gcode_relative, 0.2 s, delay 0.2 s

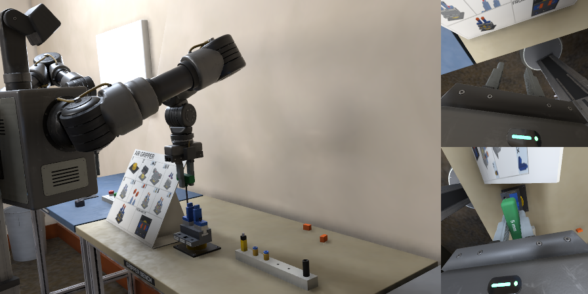R 462 -156 205, 0 0 -100, 97 -24 0, 21. L 369 183 227, 0 0 -100, -71 -70 0, 44. Base. Camera -523 -1140 500, 76 64 -14, 64 -77 -7

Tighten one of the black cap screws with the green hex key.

T1 G91 G1 X-0.5 Y0.6 Z-0.1 A0.4 B-0.1 C-21.7 S0.0
